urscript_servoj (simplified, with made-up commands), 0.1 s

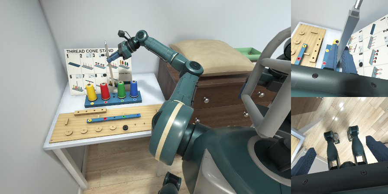R joints 123 19 -87 100 -57 98 -97, 352 -21 1063, 0 0 -100, 0 -100 0, 110. L joints 95 0 77 80 41 65 54, 308 673 1055, -55 66 -51, 76 64 0, 11. Torso joints 282. Base. Camera -216 168 1417, 66 35 -66, 50 -87 4
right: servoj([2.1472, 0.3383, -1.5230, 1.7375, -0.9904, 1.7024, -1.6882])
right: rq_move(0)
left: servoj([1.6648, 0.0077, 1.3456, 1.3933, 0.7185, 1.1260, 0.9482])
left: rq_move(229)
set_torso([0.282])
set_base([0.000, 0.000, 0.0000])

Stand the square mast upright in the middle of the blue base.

right: servoj([2.1471, 0.3392, -1.5230, 1.7390, -0.9904, 1.7019, -1.6878])
left: servoj([1.5362, -0.0045, 1.3885, 1.4203, 0.7612, 1.0667, 1.0275])
left: rq_move(255)
set_base([0.000, 0.000, 0.0001])
